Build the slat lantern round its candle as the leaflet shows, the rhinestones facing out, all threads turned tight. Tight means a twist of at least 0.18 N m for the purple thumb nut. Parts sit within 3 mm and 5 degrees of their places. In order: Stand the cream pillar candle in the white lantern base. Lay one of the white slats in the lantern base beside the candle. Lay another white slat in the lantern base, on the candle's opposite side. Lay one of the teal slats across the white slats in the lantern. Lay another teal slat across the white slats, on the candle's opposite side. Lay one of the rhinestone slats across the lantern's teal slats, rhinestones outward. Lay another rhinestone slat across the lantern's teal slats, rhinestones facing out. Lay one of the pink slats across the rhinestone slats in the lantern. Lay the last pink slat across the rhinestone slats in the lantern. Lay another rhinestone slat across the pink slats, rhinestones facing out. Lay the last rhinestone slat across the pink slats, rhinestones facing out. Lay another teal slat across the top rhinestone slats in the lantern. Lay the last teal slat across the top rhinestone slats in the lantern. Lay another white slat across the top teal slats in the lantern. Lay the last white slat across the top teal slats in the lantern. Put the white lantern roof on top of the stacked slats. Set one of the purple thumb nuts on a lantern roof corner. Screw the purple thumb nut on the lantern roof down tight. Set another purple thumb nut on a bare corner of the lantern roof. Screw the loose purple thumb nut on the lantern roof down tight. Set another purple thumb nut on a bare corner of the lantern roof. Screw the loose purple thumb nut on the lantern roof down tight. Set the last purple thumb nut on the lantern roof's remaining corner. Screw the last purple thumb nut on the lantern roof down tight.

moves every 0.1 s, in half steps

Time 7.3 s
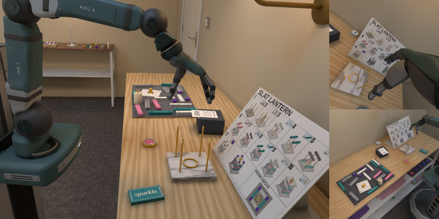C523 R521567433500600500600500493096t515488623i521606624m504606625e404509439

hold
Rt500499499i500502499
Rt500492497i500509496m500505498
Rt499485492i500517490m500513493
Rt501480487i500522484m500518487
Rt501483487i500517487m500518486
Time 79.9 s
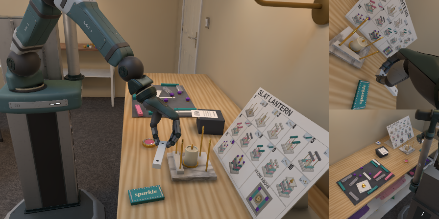C523 R503598419496596471599499483017t514529624i520560626m504562625e413498472

hold
R507476507500498500500
R518456519500496500500
R540460543500490500500
R564478565500484500500
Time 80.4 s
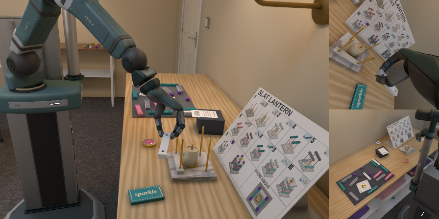C523 R508592424497596471599499487017t514529624i520560626m504562625e413496475

R581490582500482500500
R587496591500480500500
R583498588500480500500
R576498583500482500500
R567502573502486499500
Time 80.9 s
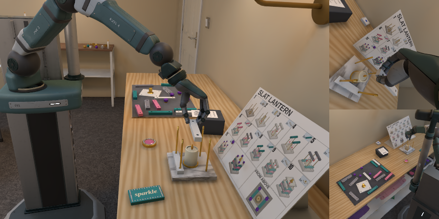C523 R529590446501596471600500505017t514529624i520560626m504562625e423503481

R556506561502490499500
R537518542500492500500
R521526522
R509518509m501493497
R502506503500500497500
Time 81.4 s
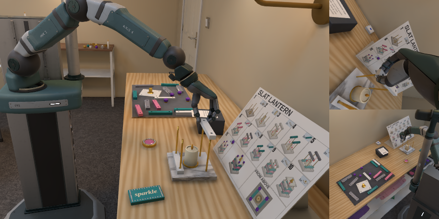C523 R538595455503596472599500511017t514529624i520560626m504562625e430509484

hold
R498498501
hold
R500500500502502499500
R500500500503504498500
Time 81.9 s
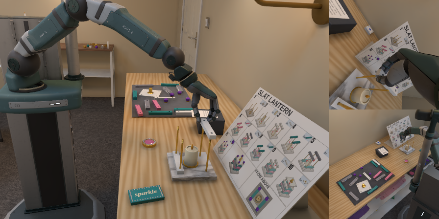C523 R539595455504596472600498510016t514529624i520560626m504562625e429509484

R499502498
R499506498
R498508501
R498508501
R500510500
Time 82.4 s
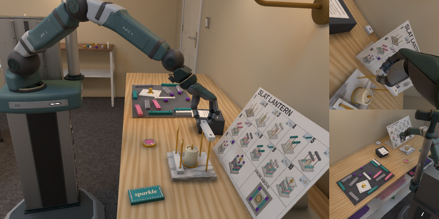C523 R538597456504596473600498509016t514529624i520560626m504561625e430509484

R499512498
R499508498
hold
R500500500
hold
R500502500t503517495i500488496m500494497
R500514500t502513497i500490497m500495498
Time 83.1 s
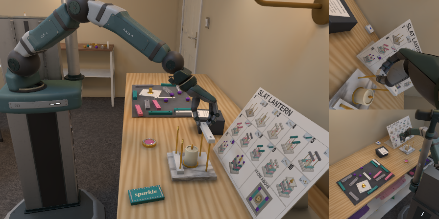C523 R539598455504596473600498509017t515529624i520560626m504561625e430510484

R500528500t502511498i500492498m500496499
R500534500499500498500t501509498i500493498m500497499
R500534500t501508498i500494498m500498499
R498534501t501507498i500495499
R500540500
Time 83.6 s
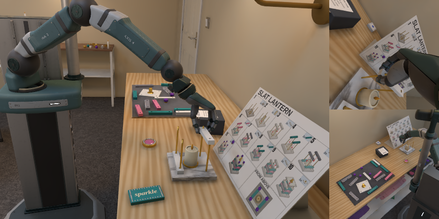C523 R539606456505596472600497509017t515529624i521560626m504562625e433513483

R500540500t501506499i500497499
R500534500t500501500i500499499m500500501
R498532501i500499500
R500532500t499501501i500498501m500497501
R500536500t499502501m500496500
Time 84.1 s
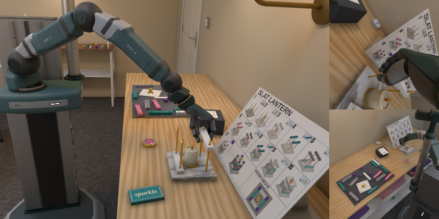C523 R539616456505596473600497509008t516534624i521555625m504559625e436518482

R500534500i500496500m500495500
R500534500t500504500i500496500m500495500
R500524500t500505500m500495500
R500510500t500505500m500496500
Rt500503499i500498499m500500499
